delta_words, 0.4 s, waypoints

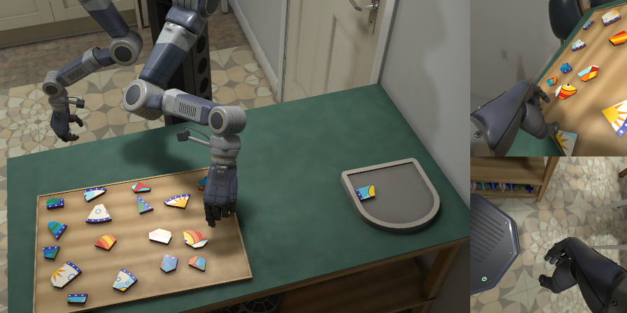R -599 1440 1461, 27 83 49, -40 56 -72, 32, tips 15 23 124, 21 70 125, 4 70 125, -12 70 122, -28 73 109. L -65 1098 824, 0 100 0, 17 0 99, 30, tips 15 -16 124, 15 -78 125, 6 -44 74, -10 -40 66, -22 -39 60. Base. Camera 1984, -1 74 68, 100 2 0

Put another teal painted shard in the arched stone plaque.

R right 0 close 1t500499500i500500500m500500500r500500500l500500500 L left 134 down 8 near 31 cw 9t500500500i500500500m499500499r500500500l500500500 B500500500
